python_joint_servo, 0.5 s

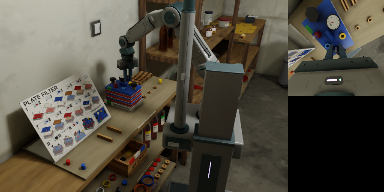R joints -79 31 -13 97 9 53 18, 250 490 183, 0 0 -100, 69 -72 0, 17. Torso joints 529. Base. Camera -1087 78 833, 85 20 -48, 23 -97 0
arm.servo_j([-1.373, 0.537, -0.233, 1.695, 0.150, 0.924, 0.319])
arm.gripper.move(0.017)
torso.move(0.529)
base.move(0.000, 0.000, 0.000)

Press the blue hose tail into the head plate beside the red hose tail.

arm.servo_j([-1.449, 0.562, -0.248, 1.682, 0.169, 0.915, 0.372])
arm.gripper.move(0.000)
